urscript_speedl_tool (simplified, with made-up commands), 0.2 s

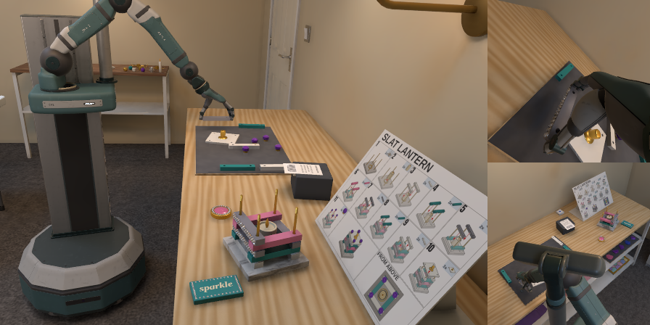R -96 479 1615, 2 100 2, 99 -2 16, 96, tips 15 -19 119, 21 112 121, 4 112 122. Base. Camera 545, 2 39 92, 100 -5 0

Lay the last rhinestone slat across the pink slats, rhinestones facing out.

speedl(in_tool([-0.242, 0.068, -0.024, 0.02, 0.03, 0.39]), a=5)
rq_move(0)
set_thumb([0.000, 0.000, 0.000])
set_index([0.000, 0.000, 0.000])
set_middle([0.000, 0.000, 0.000])
set_base([0.000, 0.000, 0.00])
